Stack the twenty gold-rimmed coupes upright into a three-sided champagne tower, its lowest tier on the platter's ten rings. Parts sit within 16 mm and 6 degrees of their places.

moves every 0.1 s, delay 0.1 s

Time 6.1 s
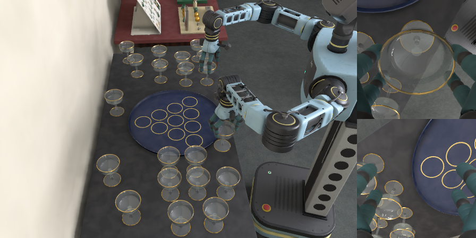C544 R532716567500600500457500410090t519447631i519553631m481553631r481447631e598670607 L542733477500600500591500541070t519543631i519457631m481457631r481543631e568665409

R503522546500514500500 L467499549500526501500
R504521547500513500500 L467503549501526501500
R504521547500513500500 L467507548501526501500
R504521547500514500500 L466508548501526501500e482507554
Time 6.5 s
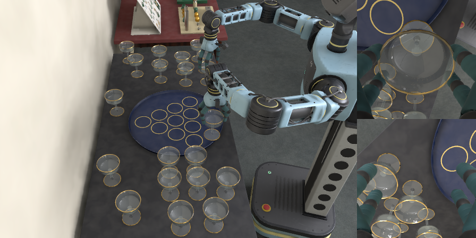C544 R532724583500600500443500418090t519447631i519553631m481553631r481447631e603673613 L530731493501600499599500513070t519543631i519457631m481457631r481543631e559663424

R503521544500514500500 L467509546501526501500e485509555
R503519540500514500500 L468509544501526501500e488510556
R503516534501513500500 L472507539500525501500
R503513529501513501500 L477506532500524501500
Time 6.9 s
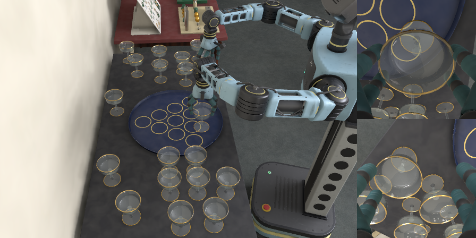C544 R533730597500600499432500427090t519447631i519553631m481553631r481447631e607676617 L520733508501600500599499486070t519543631i519457631m481457631r481543631e554666440

R502509521501510501500 L483505524500521501500
R502506515500508500500 L488503516501516501500
R502503508 L493502509501510501500
R502501503500502500500 Lm500513500
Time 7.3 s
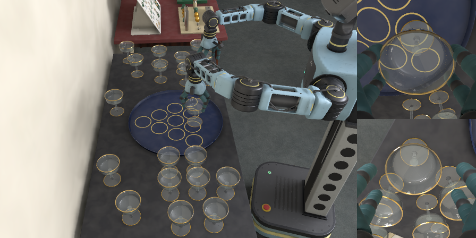C544 R533734605500600500423500436090t519447631i519553631m481553631r481447631e609677619 L513735517501600499593499463070t519543631i519457631m481457631r481543631e553669452

hold
hold
hold
hold
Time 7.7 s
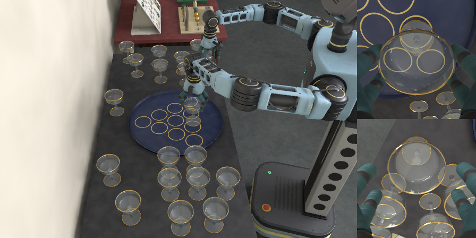C544 R534735606500600500422500437090t519447631i519553631m481553631r481447631e610677619 L512735518500600500591500459070t519543631i519457631m481457631r481543631e553669453

hold
hold
R501498498 L500499498
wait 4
R502503499 L502502499
R502508499 L502506499
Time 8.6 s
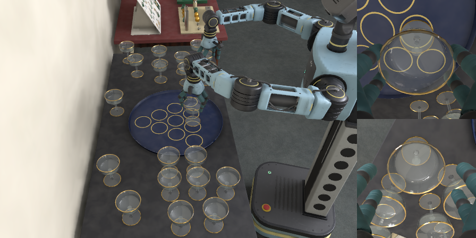C544 R534734606500600500422500437090t519447631i519553631m481553631r481447631e610677619 L512736518500600500591500459070t519543631i519457631m481457631r481543631e553669453

R502514499501500500500 L503511499
R502518499 L503515499
R502519499 L502516499m501514499
R502519499 L502515499
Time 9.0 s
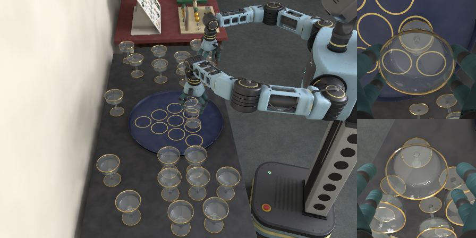C544 R534739606500600500422500437090t519447631i519553631m481553631r481447631e610679619 L512739518500600500591500459070t519543631i519457631m481457631r481543631e552671453

R501516499 L501513499
R501513499 L501511499
R501510500 L501508499
R501507500 L501505499
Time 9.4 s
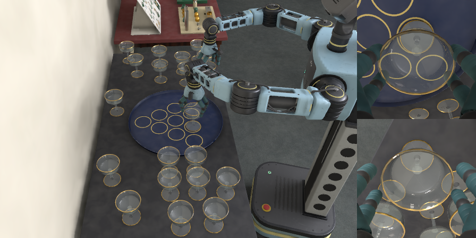C544 R534743605500600500422500437090t519447631i519553631m481553631r481447631e609681619 L512743518500600500591500459070t519543631i519457631m481457631r481543631e552673454

hold
hold
hold
Li501514500m501513500r501486500
hold
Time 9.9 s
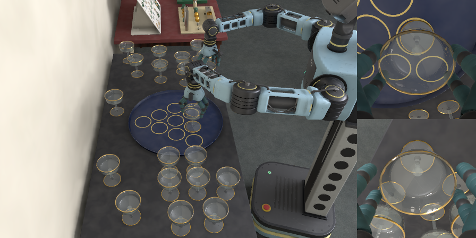C544 R534745606500600500422500437090t519447631i519553631m481553631r481447631e609682618 L513744518500600500591500459070t519543631i519457631m481457631r481544631e552674454

hold
Rt500511501i500489500m500489500r500511500 Lt500496500i500507500m500506500r500493500
Lt500501500i500500499m500501500r500500499
Rt500505500i500490500m500490500r500510500 Lt500502500i500498500m500498500r500502500
Rt500504500i500496500m500496500r500504500 Lt500504500i500496500m500496500r500504500
Rt500502500i500496500m500496500r500504500 Lt500509500i500490500m500490500r500509500
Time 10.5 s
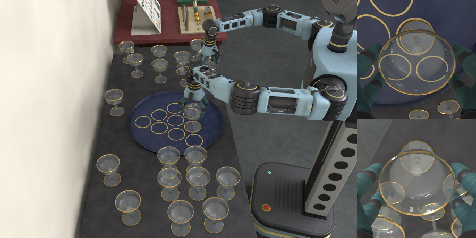C544 R534745606500600500422500437073t519456631i519545631m481545631r481454631e609682618 L512744518500600500591500459074t519546631i519455631m481456631r481546631e552674454

Rt500507500i500490500m500489500r500511500 L501500499t500509500
Rt500510499i500482499m500482499r500518499 Lt500505500i500494500m500494500r500505500
Rt500510499r500519499 Li500498500
R501495499 L501497499
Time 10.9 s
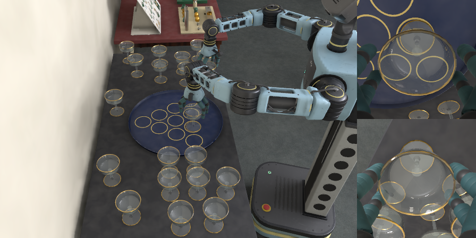C544 R534745606500600500422500437069t519458631i519543631m481544631r481455631e609682618 L512745518500600500591500459091t519554631i519447631m481447631r481553631e552674454

R501489499r500517499 L501494499
R502479497t500508500i500486500m500485500r500516500 L501487499
R504468495500501500500t500507500i500487500m500486500r500514500e501485502 L501480499
R511460486500503500500t500506500i500488500m500487500 L503473495500502500500e501486496
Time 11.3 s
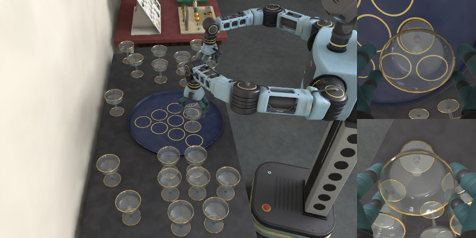C544 R534742606500600500422500437068t519459631i519543631m481544631r481456631e610681619 L512743518500600500591500459091t519554631i519446631m481447631r481554631e552673454

R521457473500507500500i500487500 L505468489500504500500e502482488
R532460460500511500500t500508499i500486499m500485499r500516499 L509468478500509500500
R540466451500514500500i500485499m500484499r500517499 L515472466500514500500
R545473445500517500500 L518479456500519500500
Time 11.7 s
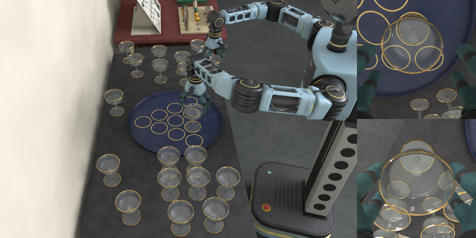C544 R539731600499600500419500442068t519459631i519543631m481544631r481455631e613675621 L513735516500600500590500456091t519554631i519446631m481447631r481554631e553668450

R547479442499518499500t500508500i500486499m500485499r500516499 L520485450500522500500
R548484440499518499500t500507501i500488500m500487500r500514500 L522492447500524499500
R549487440499518499500t499506501i500489500m500488500r500513500 L523498446500525499500
R549489440499518499500t499505500i500490500m500489500r500512500 L523502446499525499500e518501449
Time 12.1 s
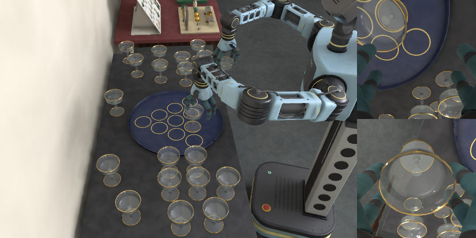C544 R554724580499600501409499459068t519458631i519543631m481544631r481455631e617673624 L520729500499600501576501435091t519554631i519446631m481447631r481554631e555665434

R550489440499518499500t500508499i500486499m500485499r500516499 L523505446499524499500e521503450
R550490440499519499500t500509499i500485499m500484499r500518499 L523506446499524499500e524503452
R550490440499519499500i500484499m500483499 L523507446499524499500
R549490440499519499500i500485499m500484499r500517499 L522508447499525499500
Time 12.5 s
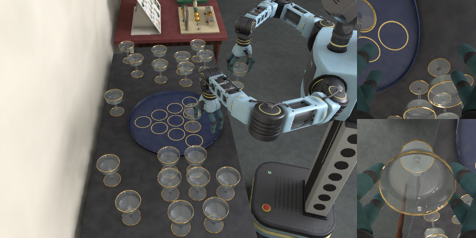C544 R569720562499600501403499477068t519459631i519543631m481544631r481456631e616671623 L526730484499600501557501418091t519554631i519446631m481447631r481554631e561666418

R549489440499518499500t500507500i500486499m500486499r500515499e474486479 L521507449500525499500
R547490442499518499500i500487500r500514500 L520507454499524500500
R544491447499517499500t500506500i500488500m500487500 L518506460499524500500
R538492456499516499500i500489500m500488500r500513500 L514504469499521500500
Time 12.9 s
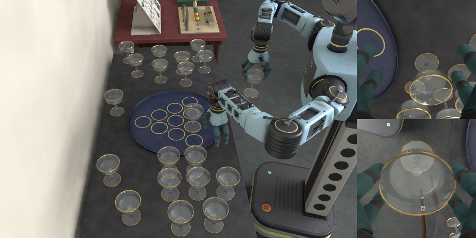C544 R583717544500600500400500497068t519459631i519543631m481544631r481455631e609668617 L533733468500600501534501406091t519554631i519446631m481447631r481554631e571669404

R529494467499512500500i500488500m500487500r500515500 L511503477499517499500
R520496478499508500500t499508500i500486499m500485499r500516499 L507502486500511499500
Rr500517499
R506498494 L503500497
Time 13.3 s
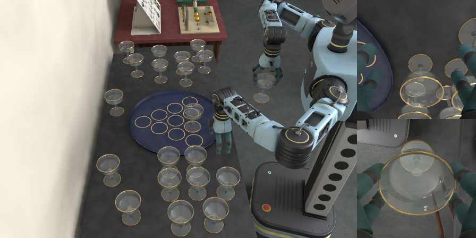C544 R591716534499600500400499509068t519459631i519543631m481544631r481456631e602664610 L536734461500600501517501401091t519554631i519446631m481447631r481554631e577671398

R503499498r500516499
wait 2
Rt500507500i500487500m500486500r500515500
hold
R501499501 L501499502
R501500502t500508500i500486499m500485499r500517499
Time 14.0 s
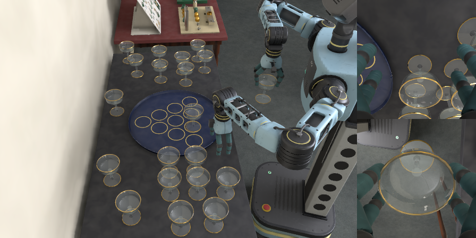C544 R592716533500600500401500510068t519458631i519543631m481544631r481455631e601664609 L536734460500600501516501401091t519554631i519446631m481447631r481554631e578671397

hold
Rt500509500i500485499m500484499r500518499
hold
Rr500517499
Ri500486499
hold
B502498502
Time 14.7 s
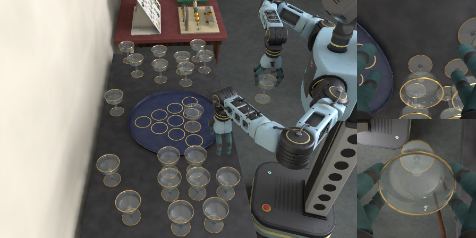C544 R592716533500600500401500510067t519459631i519543631m481543631r481455631e601664609 L536734461500600501516501401091t519554631i519446631m481447631r481554631e578671397

Rt500508499i500487499m500485499r500516499 B507494509
R501499501 B515487520
B523480531
Rt499507500m501486499r501515499 L499500503499500500500 B531474541
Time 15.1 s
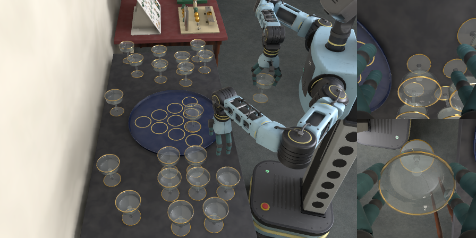C544 R588716535500600500400500506068t519459631i519543631m481544631r481456631e597664611 L535734460500600501519501402091t519554631i519446631m481447631r481554631e579671398

Rt499506501i501489500m501488500r501513500 B537469549
Ri501490500m501489500r501512500 B543465557
Rt500506500 B548461563
Rt500508499i501486499m501485499r501516499 L501499500 B553458568
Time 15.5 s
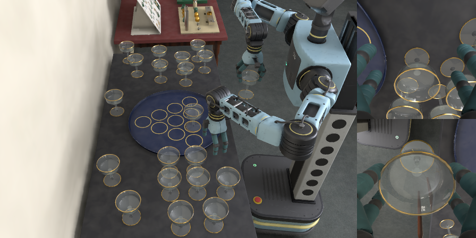C544 R572716542500600500400500492068t518458632i519543631m481544631r481455631e571664618 L530734461500600500534500406091t519554631i519446631m481447631r481554631e582671405

Rt500509499i501485499m501484499r501518499 B555457571
Rm501483499 B556456573
Rt500508500m501485499r501516499 B556456572
Rt500507500i501487499m501486499r501515499 B554457570
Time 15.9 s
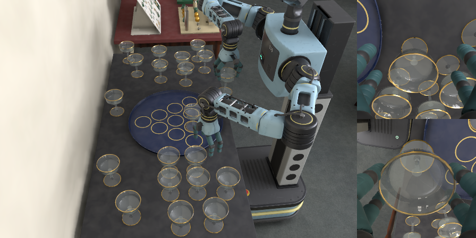C544 R547716547500600500404500471067t519459631i519543631m481544631r481456631e532664621 L523734459500600500552500415091t519554631i519446631m481447631r481554631e585671415

B551459567
Rt499506500i501489500m501488500r501514500 B547462562
Ri501489500m501488500r501513500 B542466555
Ri501489500m501488500r501513500 B536471547
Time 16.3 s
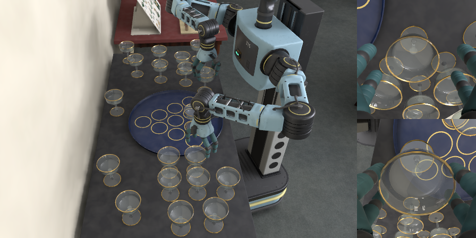C544 R524716548500600500411500454068t519459631i519543631m481544631r481455631e494664617 L517734456500600500567500426091t519554631i519446631m481447631r481554631e587671425

Ri501488500m501487500r501515500 B528476538
Rt500507500i501487500m501485500 B521482528
Ri501487499m501485499r501516499 B513489517
Rt500508500i501486499r501516499
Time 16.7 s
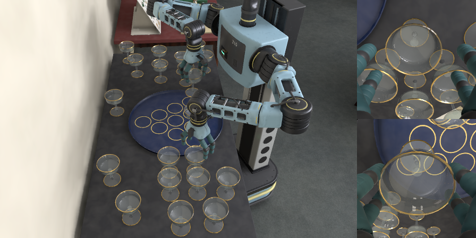C544 R511716546500600500417500445068t518459631i519543632m481544631r481455631e472664611 L514734454500600500575500433091t519554631i519446631m481447631r481554631e587671431

Ri501486499m501484499r501517499
Ri501486499m501485499r501516499
hold
hold
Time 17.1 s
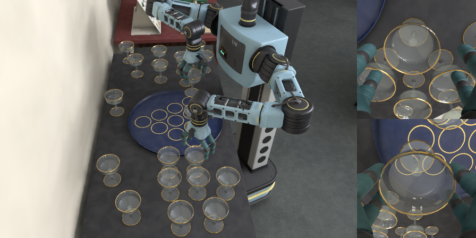C544 R512716545500600500417500445068t519459631i519543631m481543631r481455631e470664610 L514734454500600500575500434091t519554631i519446631m481447631r481554631e587671431

Ri501487499m501486499r501515499
hold
hold
R501504499 L500501501
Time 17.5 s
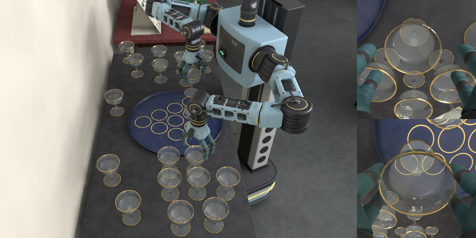C544 R511716546500600500417500445068t519459631i519543631m481544631r481455631e470664610 L514734454500600500575500434091t519554631i519446631m481447631r481554631e587671431

R501511497t500507500i501488500m501487500 L499504502
R501523495 L498509503
R501533492m501487500r501514500 L498513503
R502542491 L498515502
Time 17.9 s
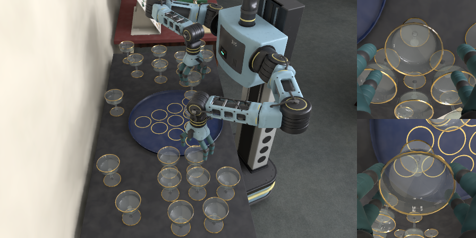C544 R511720544500600500417500445068t519459631i519543632m481544631r481456631e470665609 L513735454500600500575500434091t519554631i519446631m481447631r481554631e586671431

R502547491m501486500r501515500 L499516502
R502545493i501486499m501485499r501516499 L500515501
R501539496 L501514501
R501531498 L501512501
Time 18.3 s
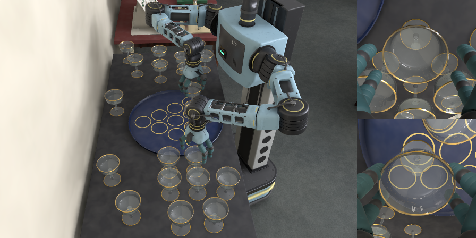C544 R511734541500600500417500445068t519459631i519543631m481544631r481456631e469672605 L513740454500600500575500434091t519554631i519446631m481447631r481554631e585673431

R501525500 L501510501
R501520500 L500508501
R501516501 L500507501
R501511501i501487500m501486500r501515500 L500506501
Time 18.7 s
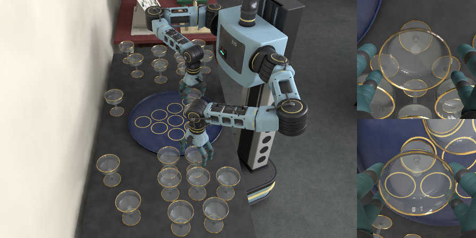C544 R511742541500600500417500445068t519459631i519543631m481543631r481456631e469677603 L513744454500600500575500434091t519554631i519446631m481447631r481554631e584674431

R501508501
L501502501
Ri501487499m501485499r501516499
Rt499508500i501485499m501484499r501518499
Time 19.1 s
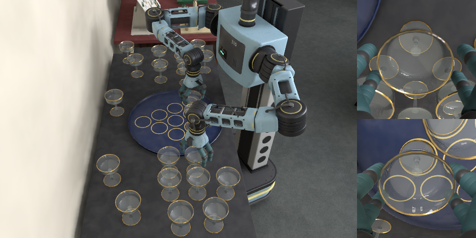C544 R512744541500600500417500445068t519459631i519543632m481544631r481455631e469678603 L513745454500600500575500434091t519554631i519446631m481447631r481554631e584674431

Rt499509500i501485499m501484499r501518499
Ri501486499m501484499r501517499
Rt500508500i501486499m501485499r501516499
Rt500506500i501490500m501489500r501512500 Lt499493500i500507500m500505499r500493500
Rt500502500i500496500m500496500r500504500 Lt499488500i500512500m500511499r500488500
Rt500499500i500501500m500501500r500499500 Lt500495500i500502500m500502500r500498500
Rt500497500i500503500m500503500r500497500 Lt500495501i500508501m500507501r500492501
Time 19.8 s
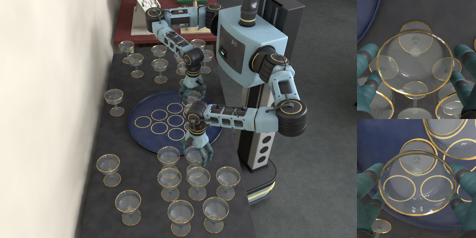C544 R512745541500600500417500445068t519458631i519543632m481544631r481455631e469678603 L513745454500600500575500434080t518548631i519451631m481451631r481548631e584674431

Rt500495500i500505500m500505500r500495500 Lt500493500i500513500m500512500r500487500
Rt500488500i500511500m500510500r500490500 Lt500487500i500521499m500521499r500479499
R500500501t500490500r500493500 Lt500488499m500518499
Rt500494500i500505500m500504500r500496500
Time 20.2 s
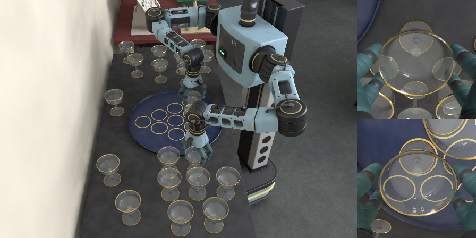C544 R512745541500600500417500445080t519452631i519549632m481549631r481450631e469678603 L513745454500600500575500434070t519543631i519456631m481456631r481543631e584674431

R500499501
R500494501e499494500 L500495502i500517499
R500486502 L500490502t500491500i500516499m500516499r500484499
R499475503 L500483501
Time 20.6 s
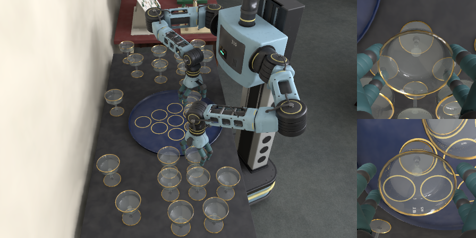C544 R511745541500600500417500445091t519446631i519554632m481554631r481446631e469678603 L513745454500600500575500434069t519542631i519457631m481456631r481543631e584674431

R494465506 L500476502i500515499m500514500r500485499
R481463516 L498470508500502500500
R466465527 L494466517500504500500i500516499m500515499
R454474538 L487469530500507500500r500484499
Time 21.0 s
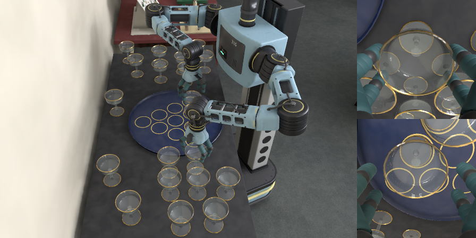C544 R510737541500600499417500445091t519446631i519554632m481553631r481446631e469673607 L513741454500600500575500434069t519542631i519457631m481456631r481543631e585673431

R446481544 L482475540499510500500e466486505
R445489549 L478482548499513500500e459484507
R445493552 L477487551500514500500e455485510
R447496556 L476492552500515500500e452488513
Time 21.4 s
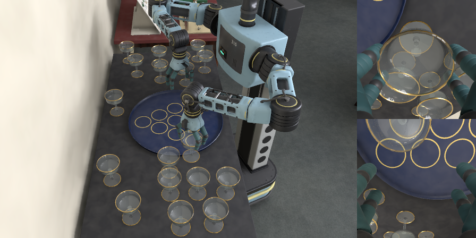C544 R495729554500600499417500445091t519446631i519554632m481553631r481446631e472672627 L508731465500600500568500427069t519542631i519457631m481457631r481543631e577669432

R450498558 L475494552500516500500e451490516
R452500560 L474498552500516500500e449493520
R455502562 L472499551500516500500e450494523
R457503564 L472502551501516500500e451497526
